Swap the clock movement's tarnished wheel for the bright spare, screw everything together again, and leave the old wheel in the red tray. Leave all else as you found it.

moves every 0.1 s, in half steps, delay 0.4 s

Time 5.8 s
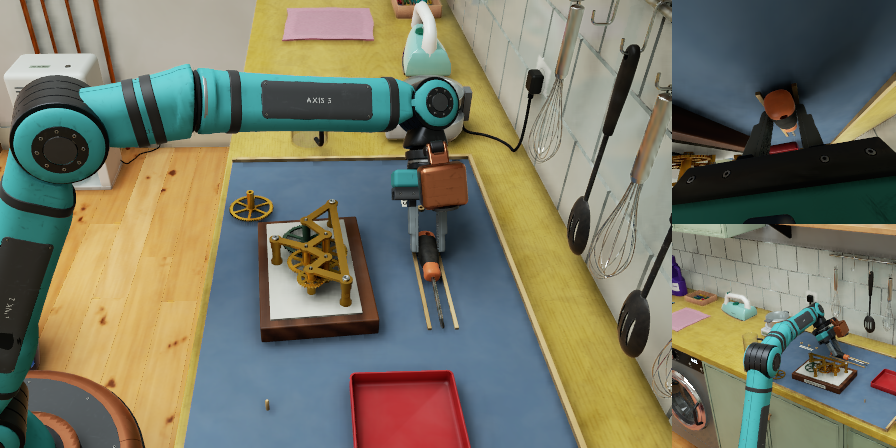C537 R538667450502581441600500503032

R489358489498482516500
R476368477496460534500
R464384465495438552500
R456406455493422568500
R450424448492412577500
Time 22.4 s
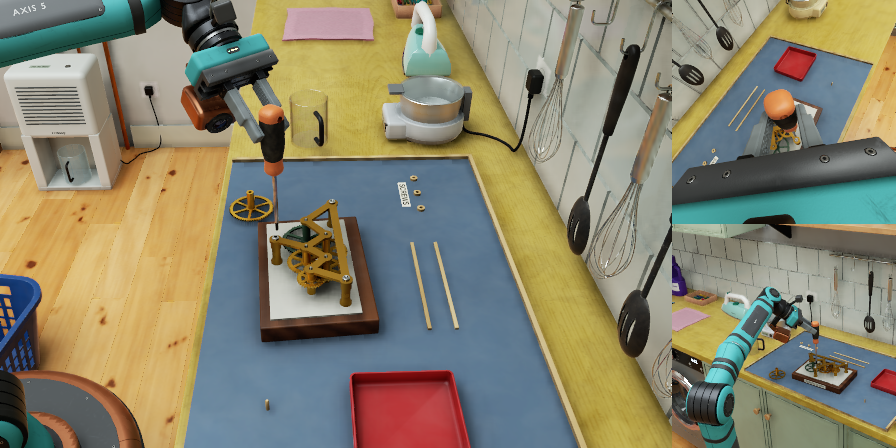C537 R481605438553564444428500431032

R569502579501428497500
R555508562501442497500
R537512543502458499500
R520510523
R507504511500490500500
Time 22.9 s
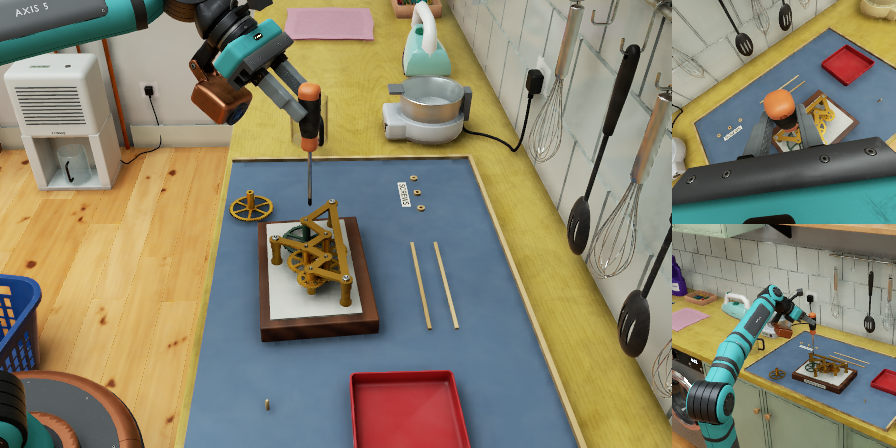C537 R495604454573564475467500405032

hold
hold
hold
R492504502
R488512502
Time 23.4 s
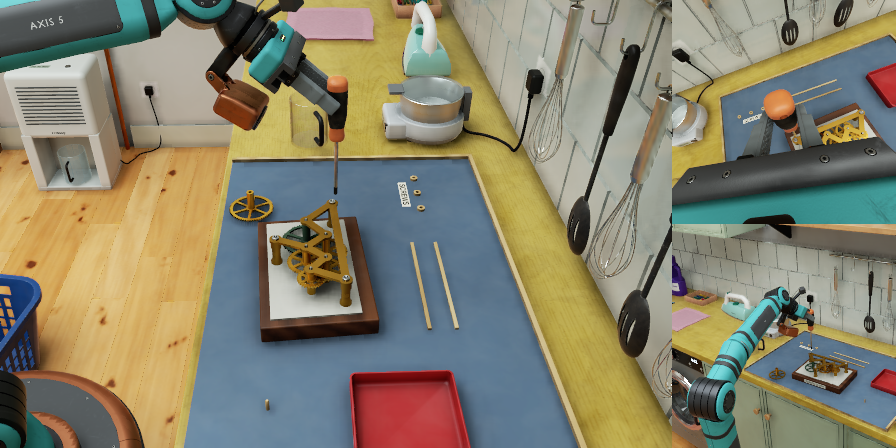C537 R501606461577564493490501400032

R487516505
R490518502
R494516501
R496514501
R496508501500496500500
R498502498500490500500
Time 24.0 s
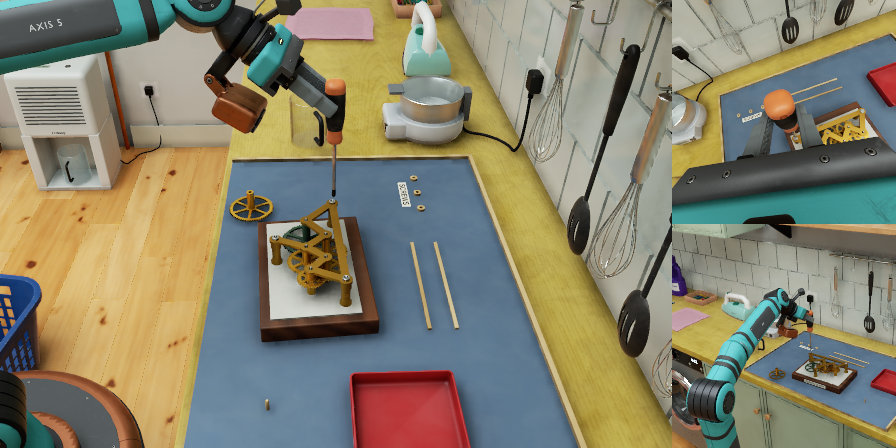C537 R500608462577563493490501400032

R498500498500480500500
R500500498500472500500
R498502500500466500500
R498502500498464500500
R498502500498474502500
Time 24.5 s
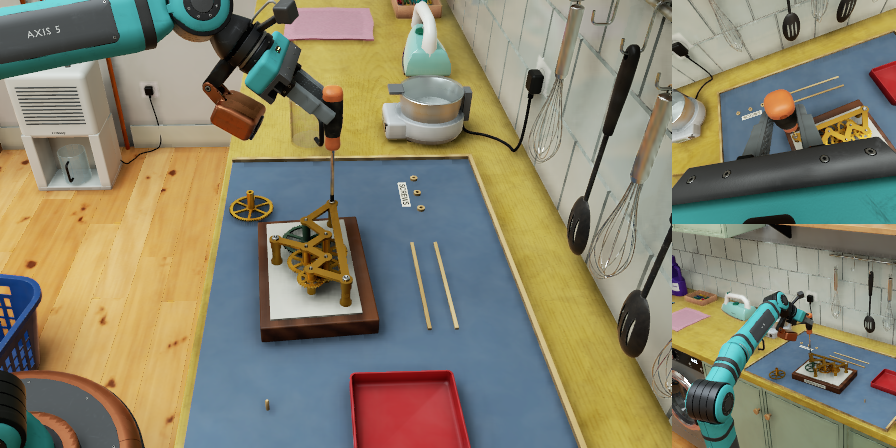C537 R500610462577563495493501400032

hold
R500502498500494502500
hold
hold
hold
